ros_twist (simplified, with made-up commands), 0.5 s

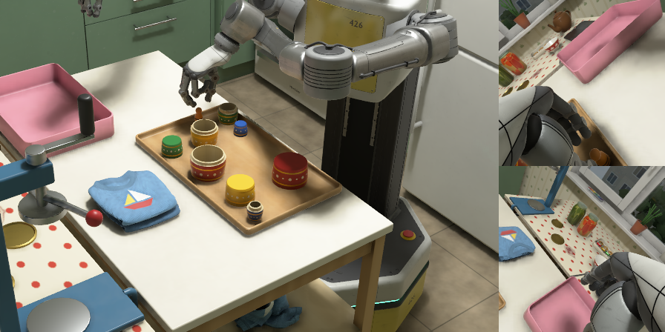R 493 -443 315, 0 0 -100, 100 0 0, 104, tips 9 -10 133, 25 112 135, 7 113 135, -11 113 131. L 405 -245 78, 0 0 -100, -87 50 0, 27, tips 15 -29 134, 25 -73 135, 6 -72 135, -11 -44 71. Camera 1885 823 1127, -70 -43 -57, -54 84 3

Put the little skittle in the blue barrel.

right_twist: {linear: {x: 0.000, y: 0.000, z: 0.000}, angular: {x: 0.00, y: 0.00, z: 0.00}}
right_gripper: {position: 0.104}
right_thumb: {thumb_x: 0.000, thumb_y: 0.000, thumb_z: 0.000}
right_index: {index_x: 0.000, index_y: 0.000, index_z: 0.000}
right_middle: {middle_x: 0.000, middle_y: 0.000, middle_z: 0.000}
right_ring: {ring_x: 0.000, ring_y: 0.000, ring_z: 0.000}
left_twist: {linear: {x: -0.001, y: 0.001, z: -0.047}, angular: {x: 0.01, y: 0.01, z: 0.00}}
left_gripper: {position: 0.012}
left_thumb: {thumb_x: 0.001, thumb_y: -0.005, thumb_z: 0.001}
left_index: {index_x: 0.000, index_y: 0.010, index_z: 0.000}
left_middle: {middle_x: 0.001, middle_y: 0.010, middle_z: 0.001}
left_ring: {ring_x: 0.000, ring_y: 0.002, ring_z: 0.000}
